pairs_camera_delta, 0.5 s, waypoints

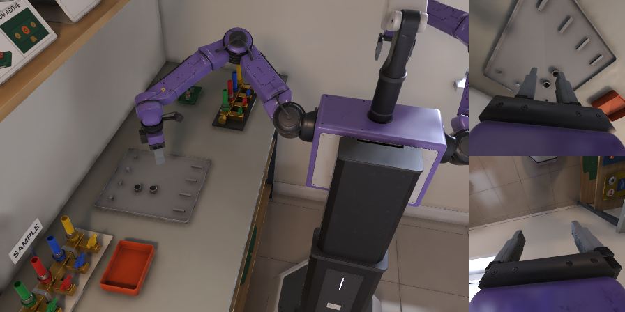R 586 -367 1501, 0 73 68, -97 -17 19, 94. L -254 0 1354, 2 73 69, 30 65 -70, 38. Base. Camera 1046, -1 -73 -68

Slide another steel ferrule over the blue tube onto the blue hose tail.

R: position x=+0 y=+0 z=+0 | L: position x=-26 y=+62 z=-8 rotation rx=-0.4 ry=-0.6 rz=+0.2 | base forward=+0 left=+0 turn_left=+0.0
